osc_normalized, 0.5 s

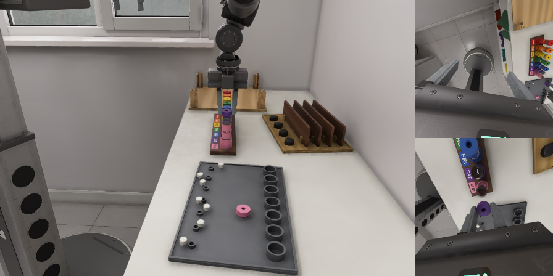R 304 -498 152, 0 0 -100, 47 -88 0, 30. L 457 10 418, 0 0 -100, 0 -100 0, 110. Camera -478 -911 473, 77 47 -42, 52 -85 0

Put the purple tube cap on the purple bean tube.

[0.342, 0.169, -0.059, 0.000, 0.000, 0.000, 1.00, 0.000, 0.000, 0.000, 0.000, 0.000, 0.000, -1.00]
